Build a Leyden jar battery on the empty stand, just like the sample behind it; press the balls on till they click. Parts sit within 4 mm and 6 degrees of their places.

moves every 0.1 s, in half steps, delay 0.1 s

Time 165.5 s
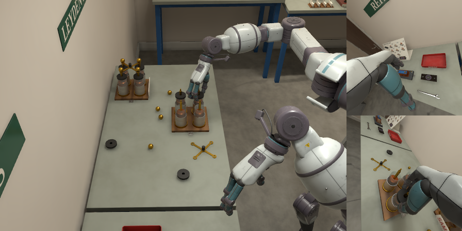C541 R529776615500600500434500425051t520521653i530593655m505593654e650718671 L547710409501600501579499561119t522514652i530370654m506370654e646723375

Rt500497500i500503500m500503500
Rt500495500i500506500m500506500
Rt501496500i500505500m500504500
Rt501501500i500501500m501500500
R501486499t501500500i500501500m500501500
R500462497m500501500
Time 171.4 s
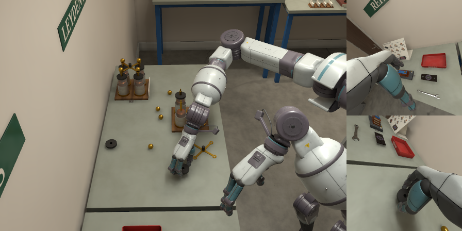C541 R506796513499600500434500425048t521524653i530591655m505592654e570716634 L547711409501600501579499561119t522514652i530370654m506370654e646723375

R500430592
R498436596
R498438599e571488554
R498442599e573492550
R499444600e570494544
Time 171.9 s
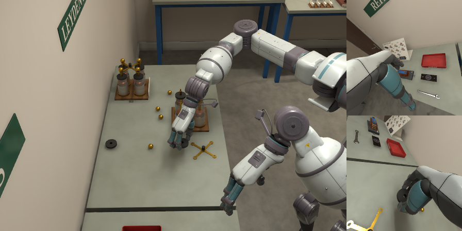C541 R506779536499600500434499425047t521524653i530591654m505592654e588711649 L547711409501600501579499561119t522514652i530370654m506370654e646723375

R499448603e570494541
R498448605e564500535
R498452605
R497452603
R498460607
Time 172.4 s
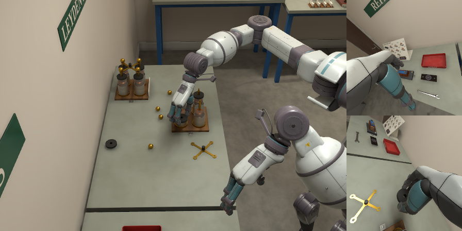C541 R506765562499600499434499425047t521524653i530591654m505592654e605710659 L547710409501600501579499561119t522514652i530370654m506370654e647722375

R498462607
R498472599
R498484585e537506512
R499500557e524508508
R498514530e513508504
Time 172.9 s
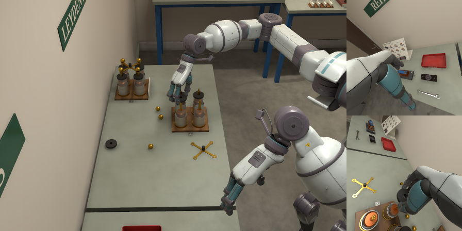C541 R506757588499600499434499425047t521524653i530591654m505592654e618710665 L547710409501600501579499561119t522514652i530370654m506370654e647722375

R497514508
R499514501
R501508499
R500504500
hold
